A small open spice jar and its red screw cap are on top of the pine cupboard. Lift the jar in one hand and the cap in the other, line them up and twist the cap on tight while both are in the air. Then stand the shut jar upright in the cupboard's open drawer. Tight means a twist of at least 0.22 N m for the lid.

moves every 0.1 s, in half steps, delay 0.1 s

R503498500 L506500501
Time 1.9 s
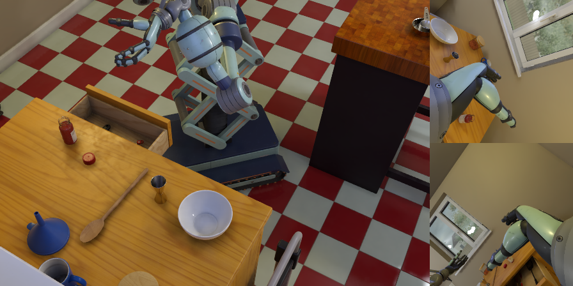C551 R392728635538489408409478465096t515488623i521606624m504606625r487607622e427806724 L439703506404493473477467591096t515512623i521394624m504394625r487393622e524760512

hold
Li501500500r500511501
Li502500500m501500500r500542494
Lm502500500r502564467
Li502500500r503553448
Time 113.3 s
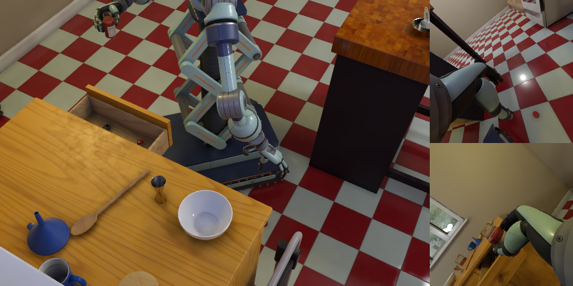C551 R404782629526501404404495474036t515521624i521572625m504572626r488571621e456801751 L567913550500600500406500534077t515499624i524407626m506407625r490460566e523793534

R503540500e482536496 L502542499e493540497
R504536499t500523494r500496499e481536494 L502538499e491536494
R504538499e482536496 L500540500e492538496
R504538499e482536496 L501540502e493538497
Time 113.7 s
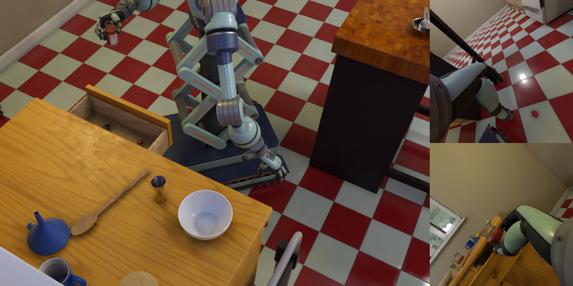C551 R404791629526500404404495474036t515521624i521572625m504572626r488572621e456810752 L567922550500600500406500534077t515499624i524407626m506407625r490460566e523802535

R503538500e482536496 L503540500e493538497
R503534500e482536496 L503538500e494536495
R503536500e484536494 L500538500e494536495
R504536499e484536494 L500538500e494536495
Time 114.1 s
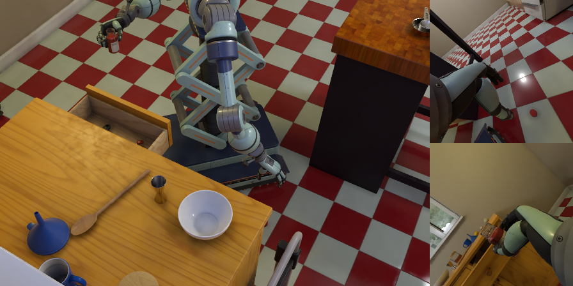C551 R404800629526501404404495474036t515521624i521572625m504572626r488572621e455818752 L567931550500600500406500534077t515499624i524407626m506407625r490460566e523811535

R504540499e484536494 L502540499e493538497
R503538500e482536496 L503540500e493538497
R503536500e484536494 L501538502e494536495
R503538500e485536496 L501540502e493538497
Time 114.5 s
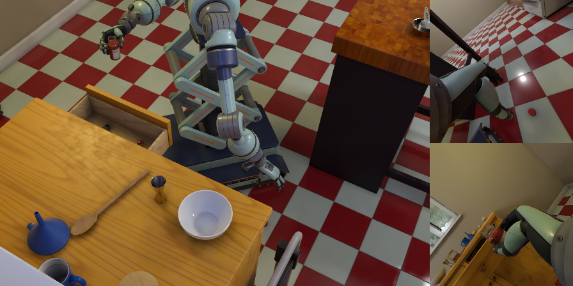C551 R404809629526501404404495474036t515521624i521572625m504572626r488572621e455827752 L567940550500600500406500534077t515499624i524407626m506407625r490460566e523820535

R504538499e485536496 L500540500e493538497
R504538499e483536497 L500540500e493538497
R503536500e483536497 L500538500e494536495
R503536500e485538496 L503538500e494536495
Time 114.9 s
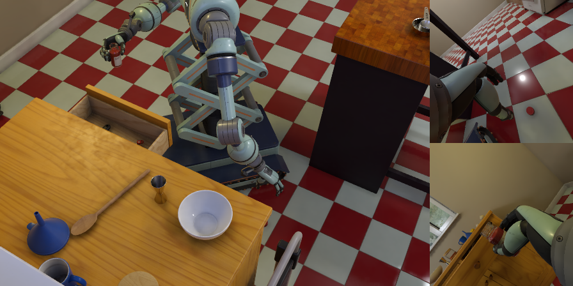C551 R404818629526501404404495474036t515521624i521572625m504572626r488572621e455836752 L567949550500600500406500534077t515499624i524407626m506407625r490460566e523829535

R503538500e485538496 L503542500e493540497
R504538499e485538496 L500542500e495540496
R503538500e485538496 L500540500e495538496
R503540500e486538498 L503542500e495540496
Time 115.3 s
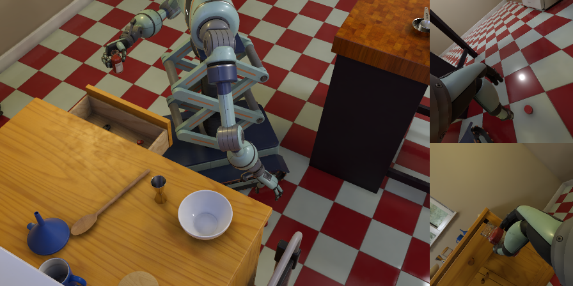C551 R404827629526500404404495474036t515521624i521572625m504572626r488572621e455845752 L567958550500600500406500534077t515499624i524407626m506407625r490460566e523838535

R503540500e487540495 L500540500e495540496
R504540499e487540495 L500542500e495540496
R504540499e486538498 L502544499e494540499
R503538500e486538498 L501540502e493540497
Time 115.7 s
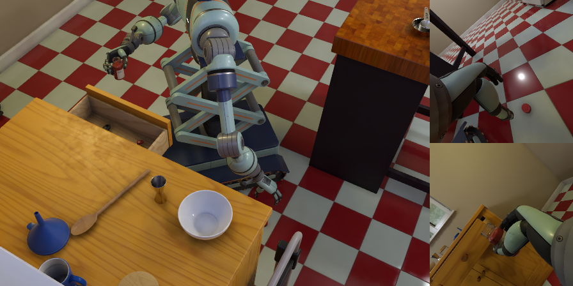C551 R404836629526500404404495474036t515521624i521572625m504572626r488572621e455855752 L567967550500600500406500534077t515499624i524407626m506407625r490460566e523847535

R503538500e488538497 L501538502e495538496
R503538500e488538497 L500542500e496538498
R503540500e486538498 L502542499e496540498
R503540500e486538498 L501542502e495540496
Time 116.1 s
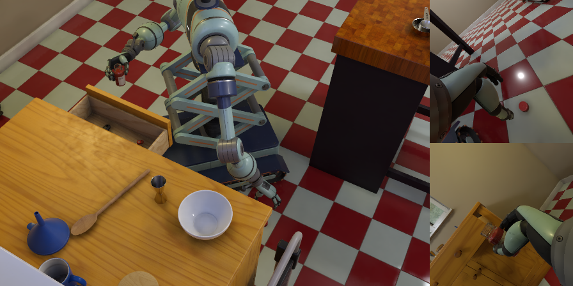C551 R404845629526500404404495474036t515521624i521572625m504572626r488572621e455864752 L567977550500600500406500534077t515499624i524407626m506407625r490460566e523856535

R502540499e488540497 L500542500e495540496
R502540499e488538497 L500542500e496540498
R503538500e488538497 L500540500e495538496
R503536500e488538497 L503538500e495538496
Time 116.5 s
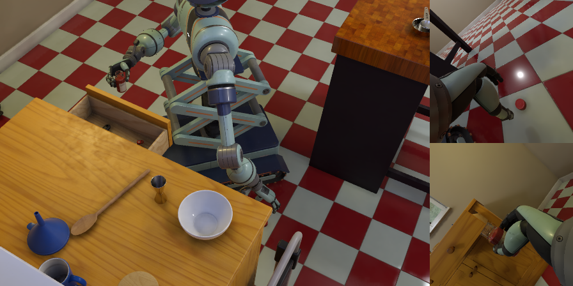C551 R404855629526500404404495474036t515521624i521572625m504572626r488572621e455873751 L567986550500600500406500534077t515499624i524407626m506407625r490460566e523866535

R503538500e488538497 L502538499e495538496
R503538500e488538497 L500540500e496538498
R503534500e489538495 L500538500e497536495
R503528500t501523494e488538494 L500530500e497532492
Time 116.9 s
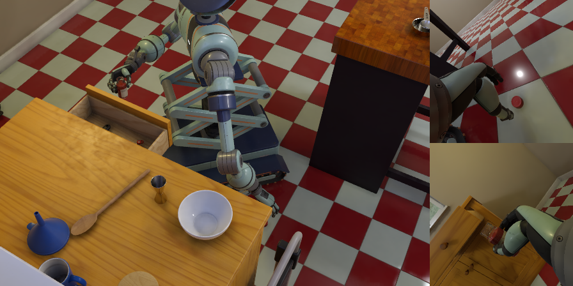C551 R404864629526501404404495474036t515521624i521572625m504572626r488572621e455882752 L567995550500600500406500534077t515499624i524407626m506407625r490460566e522874535

R504522499e488534494 L500524500e496526491
R503516500e489522495 L501518502e497518495
R502510499e489510498 L501512502e496512498
hold
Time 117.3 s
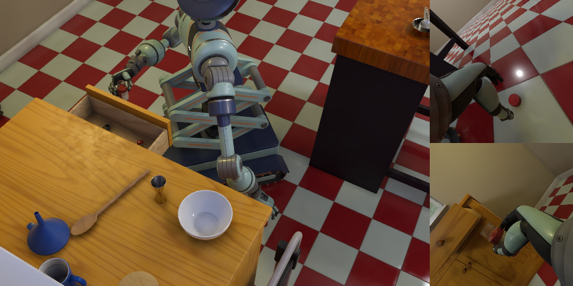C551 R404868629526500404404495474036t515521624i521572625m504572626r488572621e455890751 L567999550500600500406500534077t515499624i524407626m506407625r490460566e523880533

L500504500
R501500502
hold
hold
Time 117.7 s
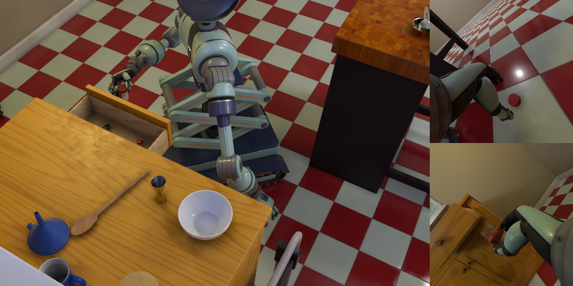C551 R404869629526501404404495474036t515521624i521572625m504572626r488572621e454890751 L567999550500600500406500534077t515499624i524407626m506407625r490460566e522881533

L502510499t500499500i500499500m500501500
L503522498t500495500i500503500m500504500
L503532498m500505500
L505540494498500501500t500495500m500505500
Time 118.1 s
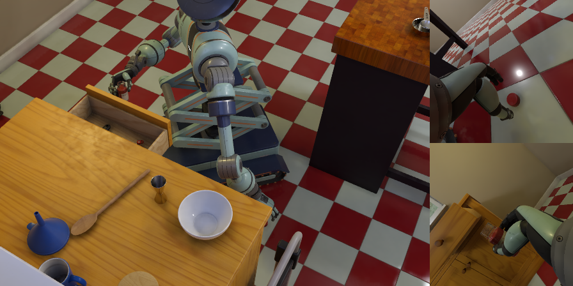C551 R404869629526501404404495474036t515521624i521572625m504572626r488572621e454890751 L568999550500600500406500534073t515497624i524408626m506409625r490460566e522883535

L505546497t500495500i500504500m500505500
L503546498t500495500m500505500
L502540499t500495500i500504500m500505500
L502534499t500496500i500504500m500505500
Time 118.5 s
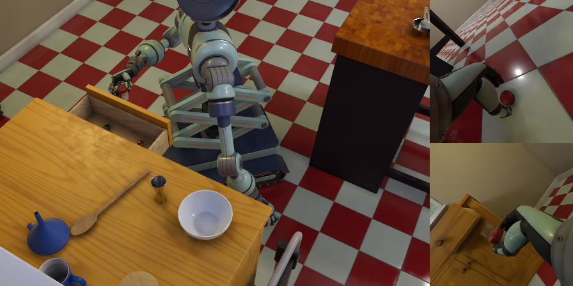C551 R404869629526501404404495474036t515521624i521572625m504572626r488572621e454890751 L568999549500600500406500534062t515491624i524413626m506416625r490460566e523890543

L500524500t500496500i500504500m500505500
L500514500t500496500i500504500m500505500
Lt500496500i500504500m500505500
L500502500t500496500i500505500m500505500
